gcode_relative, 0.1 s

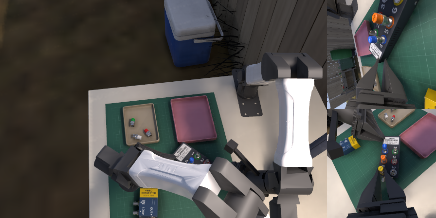R 218 15 884, 63 -30 -71, -42 -91 1, 13. L 323 -45 854, -38 -67 -64, 32 55 -77, 15. Camera 364 369 1719, -2 -56 -83, -100 4 0

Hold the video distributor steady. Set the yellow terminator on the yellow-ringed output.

T1 G91 G1 X0.0 Y0.0 Z0.0 A0.0 B0.0 C0.0 S2.6
T2 G91 G1 X0.0 Y0.0 Z0.0 A0.0 B0.0 C0.0 S14.9
